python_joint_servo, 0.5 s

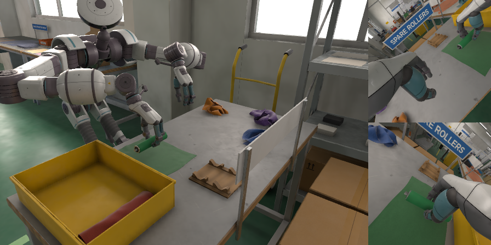R joints 118 58 -87 108 57 -67 57, 800 -273 927, 1 -1 -100, 100 -2 1, 30, tips 21 32 153, 30 81 155, 6 82 154. L joints 109 39 -69 116 56 -85 55, 721 29 999, 0 0 -100, -96 29 0, 40, tips 21 -28 153, 30 -88 155, 6 -89 154. Torso joints 369. Base. Camera 1516 -961 1465, -56 71 -42, 78 62 1
right.servo_j([2.051, 1.021, -1.525, 1.877, 0.989, -1.169, 0.990])
right.gripper.move(0.030)
right.move_thumb(0.021, 0.032, 0.153)
right.move_index(0.030, 0.081, 0.155)
right.move_middle(0.006, 0.082, 0.154)
left.servo_j([1.911, 0.673, -1.200, 2.023, 0.984, -1.489, 0.957])
left.gripper.move(0.040)
left.move_thumb(0.021, -0.028, 0.153)
left.move_index(0.030, -0.088, 0.155)
left.move_middle(0.006, -0.089, 0.154)
torso.move(0.369)
base.move(0.000, 0.000, 0.000)

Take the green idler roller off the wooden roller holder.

right.servo_j([2.002, 1.040, -1.548, 1.905, 0.944, -1.135, 1.028])
right.gripper.move(0.015)
right.move_thumb(0.023, 0.055, 0.146)
right.move_index(0.030, 0.063, 0.149)
right.move_middle(0.006, 0.075, 0.152)
left.servo_j([1.909, 0.628, -1.209, 2.039, 0.971, -1.498, 0.969])
left.move_thumb(0.021, -0.027, 0.153)
torso.move(0.367)
